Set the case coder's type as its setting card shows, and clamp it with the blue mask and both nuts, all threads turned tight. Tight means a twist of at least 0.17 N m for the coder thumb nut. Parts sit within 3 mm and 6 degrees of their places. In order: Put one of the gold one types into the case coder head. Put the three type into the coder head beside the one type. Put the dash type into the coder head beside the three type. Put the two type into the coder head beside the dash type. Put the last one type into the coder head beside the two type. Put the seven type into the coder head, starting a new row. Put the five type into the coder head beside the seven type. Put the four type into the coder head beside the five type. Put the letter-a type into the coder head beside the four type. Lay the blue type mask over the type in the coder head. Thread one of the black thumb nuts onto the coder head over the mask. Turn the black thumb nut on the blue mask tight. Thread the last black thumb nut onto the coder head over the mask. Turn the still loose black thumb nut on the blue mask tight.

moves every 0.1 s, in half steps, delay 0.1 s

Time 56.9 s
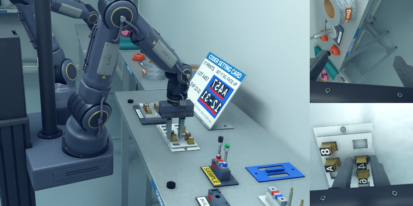C521 R523643548500600500403500475029e476532513 L451599701534571562438566458110e381532611

hold
hold
R500500500500500500479
hold
hold
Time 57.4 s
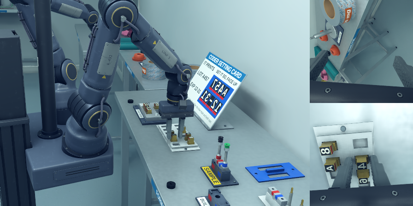C521 R523643548500600500403500475029e477532513 L451599701534571562438566458110e381532611

R498498499
hold
hold
R497484501
